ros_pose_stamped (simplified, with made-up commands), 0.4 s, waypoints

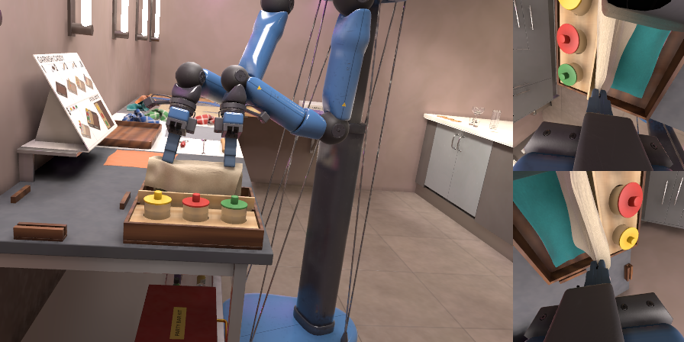R 554 180 1002, 29 29 -91, 32 87 37, 2. L 408 233 1001, 13 34 -93, -32 -87 -37, 2. Base. Camera 859 1256 1286, -45 -86 -26, -89 44 10
right_pose: {position: {x: 0.5542, y: 0.1801, z: 1.0019}, orientation: {x: 0.187, y: 0.960, z: 0.172, w: 0.119}}
right_gripper: {position: 0.0020}
left_pose: {position: {x: 0.4077, y: 0.2330, z: 1.0014}, orientation: {x: -0.967, y: 0.170, z: -0.034, w: 0.184}}
left_gripper: {position: 0.0020}
base: {forward: 0.0000, left: 0.0000, turn_left: 0.000}

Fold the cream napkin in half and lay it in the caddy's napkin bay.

right_pose: {position: {x: 0.5617, y: 0.2000, z: 0.9944}, orientation: {x: 0.187, y: 0.960, z: 0.172, w: 0.119}}
right_gripper: {position: 0.0024}
left_pose: {position: {x: 0.4145, y: 0.2535, z: 0.9933}, orientation: {x: -0.968, y: 0.169, z: -0.034, w: 0.184}}
left_gripper: {position: 0.0030}
